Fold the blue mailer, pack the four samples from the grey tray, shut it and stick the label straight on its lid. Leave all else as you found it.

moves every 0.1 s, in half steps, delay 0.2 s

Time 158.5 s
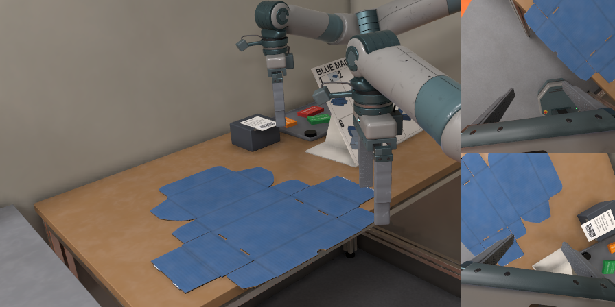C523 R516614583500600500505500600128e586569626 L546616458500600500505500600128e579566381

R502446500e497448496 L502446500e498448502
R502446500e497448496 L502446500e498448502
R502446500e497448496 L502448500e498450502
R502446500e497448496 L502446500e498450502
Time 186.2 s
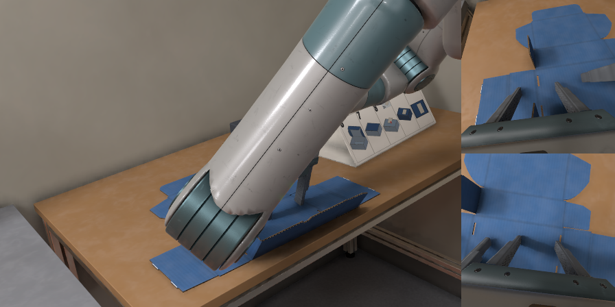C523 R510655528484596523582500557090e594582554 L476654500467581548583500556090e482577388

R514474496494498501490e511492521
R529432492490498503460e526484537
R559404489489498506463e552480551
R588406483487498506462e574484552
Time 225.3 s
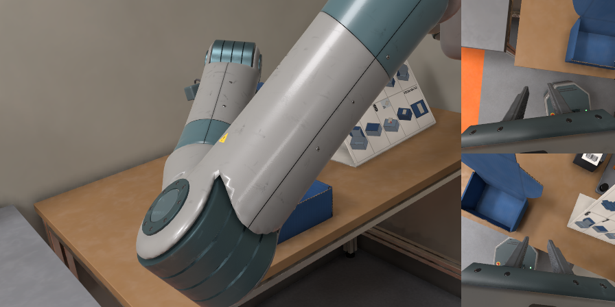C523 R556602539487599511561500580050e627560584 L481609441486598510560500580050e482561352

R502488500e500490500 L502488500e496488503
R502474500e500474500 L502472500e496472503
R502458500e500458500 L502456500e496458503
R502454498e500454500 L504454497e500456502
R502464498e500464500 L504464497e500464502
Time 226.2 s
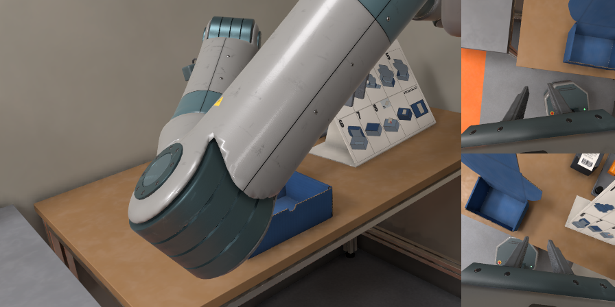C523 R556595539486599511561500580050e627552584 L481601441486598510560500580050e482553351

hold
hold
B500498502
B499492508
B497482518
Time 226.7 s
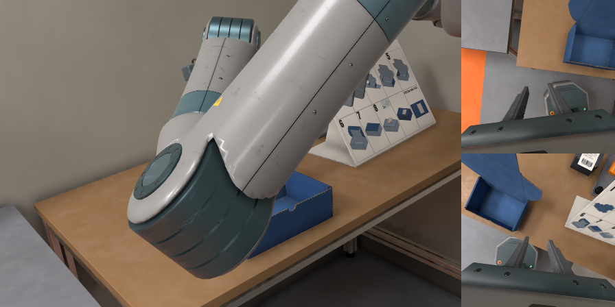C523 R556594539487599511561500580050e627552584 L481601441486598510560500580050e482553351

B495470528
B494459538
B493449547
B493442555
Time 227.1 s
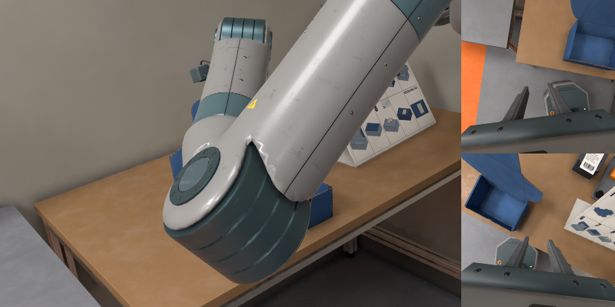C523 R555594541486599510556499583050e625552590 L487601439486599510556500583050e491553351

B492436561
B492432565
B492430567
B492430567
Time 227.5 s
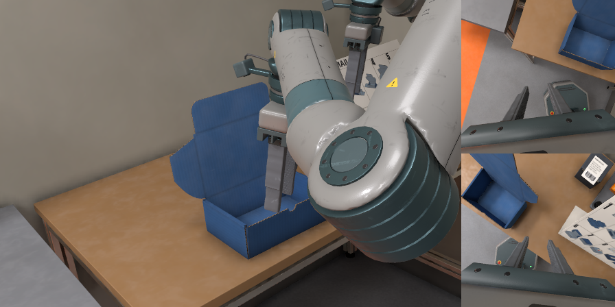C523 R557594551485599507542500591050e618552608 L506601439484598507542500591050e521553352

B492432566
B492435562
B493441556
B494449549
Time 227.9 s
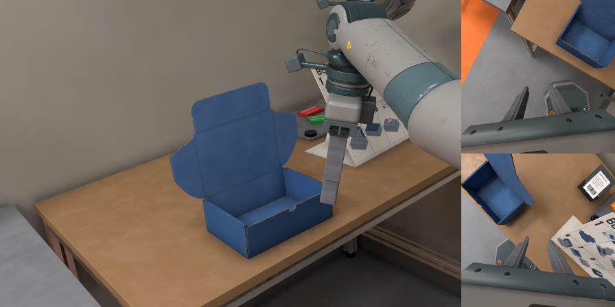C523 R555594563483599504522500598050e601552633 L529601442483598504522500598050e567553361

B495458541
B495468531
B496479520
B498491509
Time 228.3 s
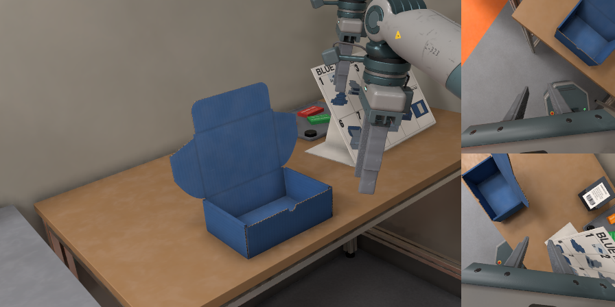C523 R553595570483599502510500600050e590552645 L541601447483598501510500600050e589553371

hold
hold
hold
hold
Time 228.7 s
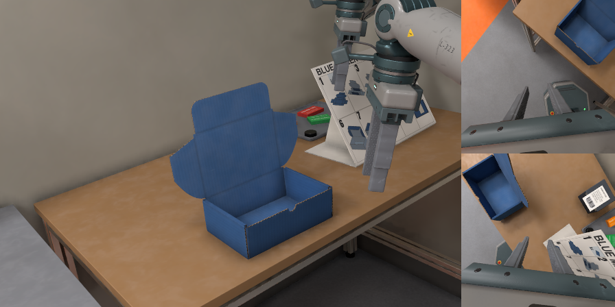C523 R553594570483599502508500600050e588552646 L543601447483598501508500600050e592553372

hold
hold
hold
hold
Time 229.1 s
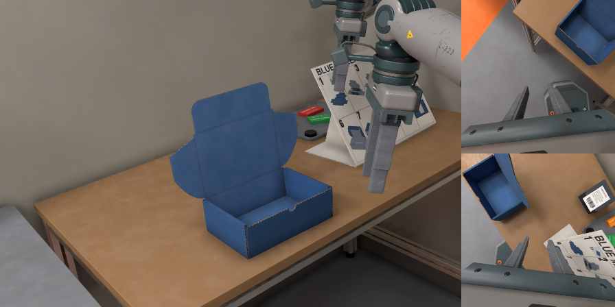C523 R553594570483599502508500600050e588552646 L543601447483598501508500600050e592553372

R451500527502492498500e486450530
R403500559501482496500e485424547
R370502592501476496500e492412556
R372508608499474494500e507430549
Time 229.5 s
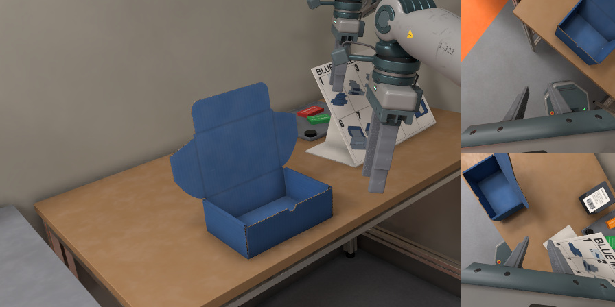C523 R546595573484599502504499600050e587546650 L543601446483598501508500600050e592553372

R395514627501474496500
R418520643501474496505
R442524656502474498500
R455528662502474498507
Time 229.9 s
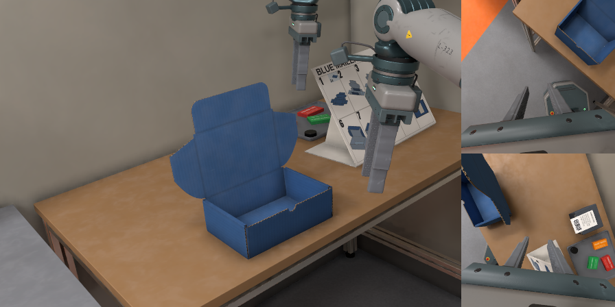C523 R527597593488599500488499599055e590535658 L543601447483598501508500600050e592553372

R462530665502474498500
R468532666501474496507
R486538664503474495500
R510544662503474495507
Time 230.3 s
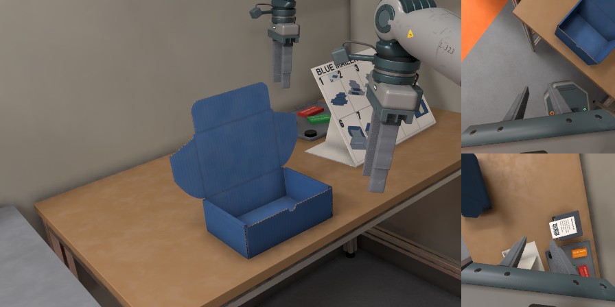C523 R519603622491600498473499596069e598527665 L543601447483598501508500600050e592553372

R539550656503472495500
R560552651503472495507
R576554645503474495500
R579554642503474495506e554472522
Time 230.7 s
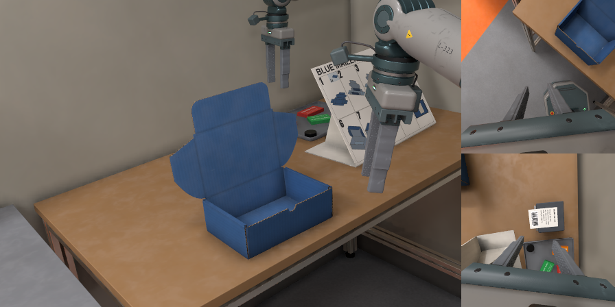C523 R523611649495600498457499590083e607523670 L543601447483598501508500600050e592553372

R579556642503474495500
R577554642503474495500
R579556640503474495500
R579558638503476495500
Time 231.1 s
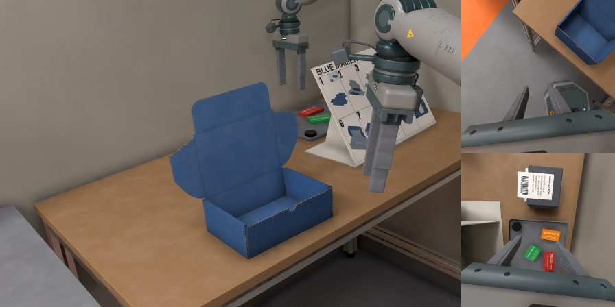C523 R537621674498600499443500582089e616519673 L543601447483598501508500600050e592553372

R576570630504484497500
R565578616502492500500
R546560576
R522532537
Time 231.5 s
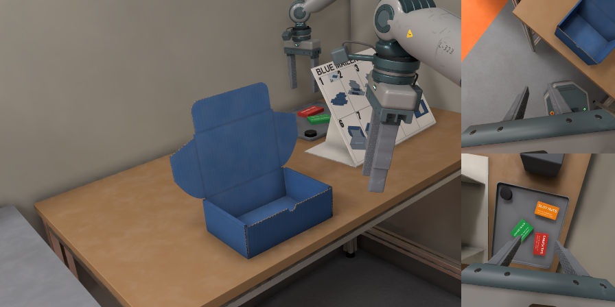C523 R550633697500600499435501576089e618522673 L543601447483598501508500600050e592553372

hold
hold
hold
hold
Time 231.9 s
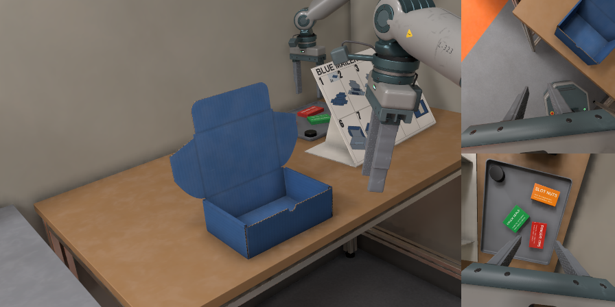C523 R552638702500600499435501576089e618525672 L543601447483598501508500600050e592553372

R502498498
R501498496
R499498496
hold
R499496496
hold
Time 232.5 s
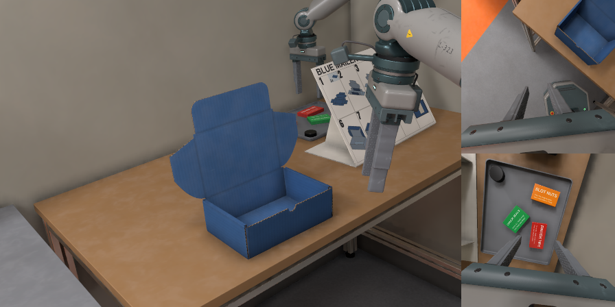C523 R552638702500600500435500576089e618525672 L543601447483598501508500600050e591553372

hold
hold
R504532499500500500483
R504562499
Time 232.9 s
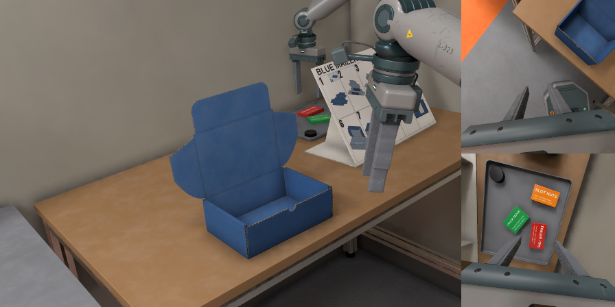C523 R552638701500600500435500576089e618525672 L543601447483598501508500600050e591553372

R504576497
R502564500
R502550500
R504544499
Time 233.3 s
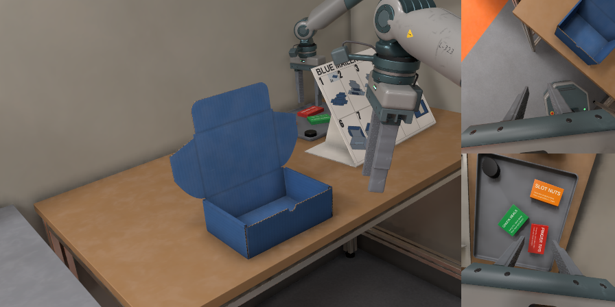C523 R552647702500600499435501576072e615531669 L543601447483598501508500600050e592553372

R504528497
hold
hold
hold
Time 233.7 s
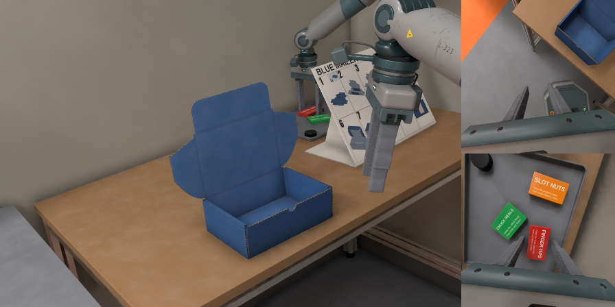C523 R552655701500600499435501576072e611538665 L543601447483598501508500600050e591553372

hold
R502498500502500500460
R502498498502500500460
R500496498500500500460
R502496498500500500490
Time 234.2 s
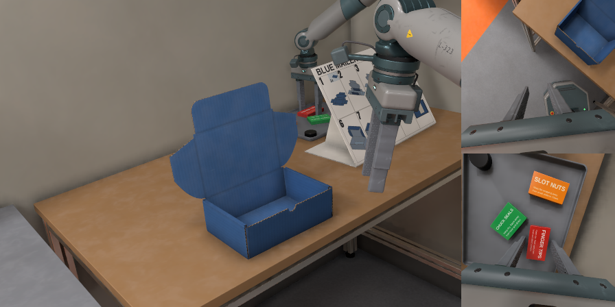C523 R552655702500600500435500576051e611538665 L543601447483598501508500600050e592553372

R502492498500500500490
R502470498500500500490
R502444500e518456524
R502424500
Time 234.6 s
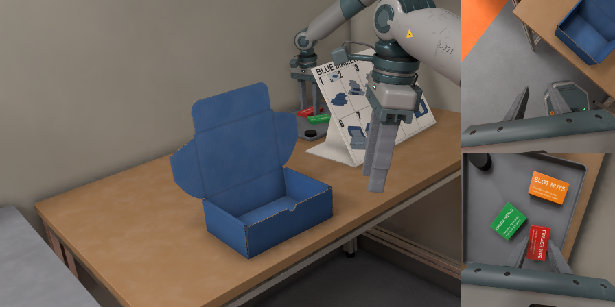C523 R552655702500600500435500576048e611538665 L543601447483598501508500600050e591553372

R502422498
R501444496
hold
hold
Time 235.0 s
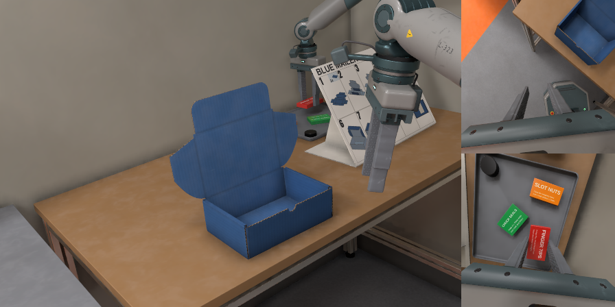C523 R552643702500600500435500576048e616527671 L543601447483598501508500600050e592553372

hold
R489450477500506502500
R473408451500512502500
R449390416500522500500
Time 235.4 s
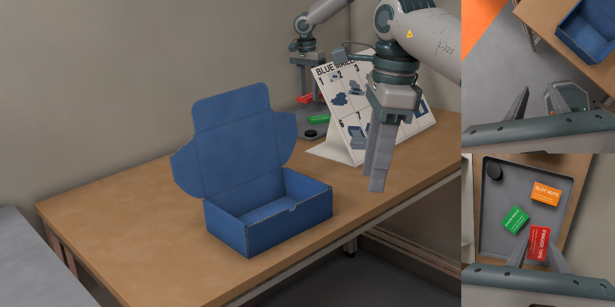C523 R552641702500600500435501576048e616527671 L543601447483598501508500600050e592553372

R433412389500530498500
R420434370500536498500
R414446367500538500500
R414450365498538500500e443516482
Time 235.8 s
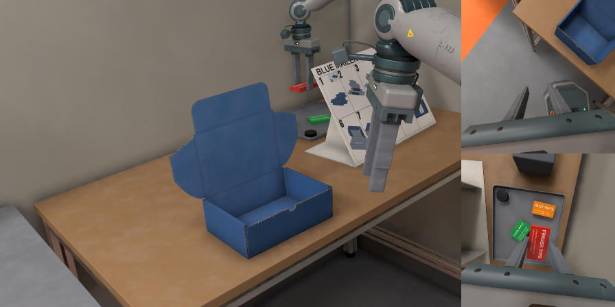C523 R545627690500600500443500582048e618519674 L543601447483598501508500600050e592553372

R416452365498538500500
R418450365498536500500
R418452365500536500500
R416450365500538500500
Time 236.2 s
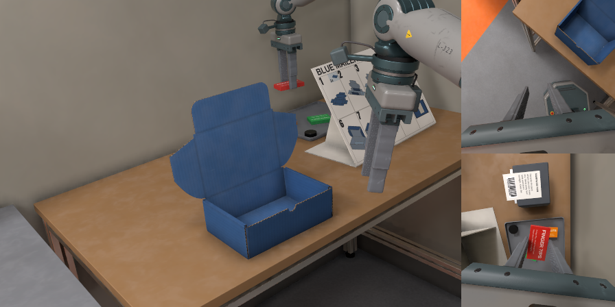C523 R528617665500600500466500594048e607523670 L543601447483598501508500600050e591553372

R416452365500538500500
R423452362500538500500
R437454358500536500500e413522446
R474458352500538500500e435518455
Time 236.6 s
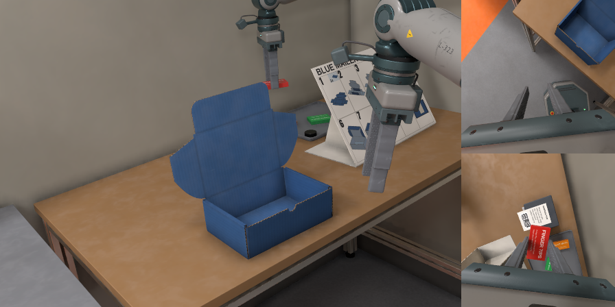C523 R513609642500600500488500599048e592528662 L543601447483598501508500600050e592553372

R514464350500538500500
R555472352498538500500
R578478357498536500500
R591480361498536500500
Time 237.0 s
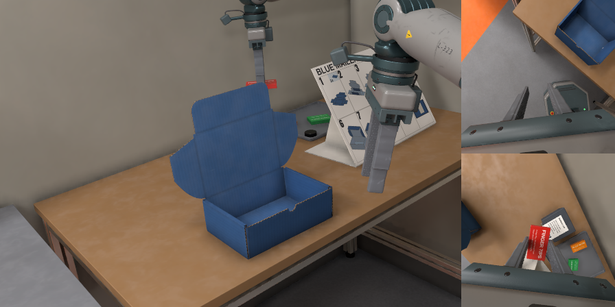C523 R507603619500600501508499600048e584530657 L543601447483598501508500600050e592553372

R593482363498538498500
R593482363498538498500
R593482361498538498500
R593482361500538498500e454532446
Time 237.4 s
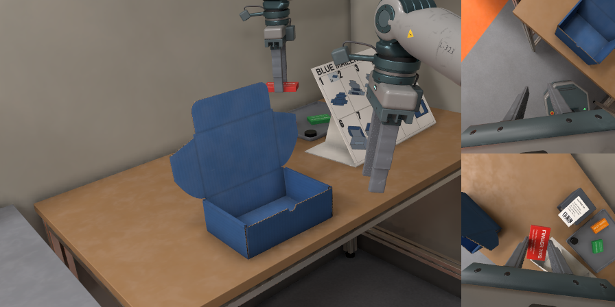C523 R521599595499600501530500596048e583536653 L543601447483598501508500600050e592553372

R591484359500538498500e435514441
R576494357500538498500e417502427
R554510355498538498500e412508410
R506536364498538498500e422526394
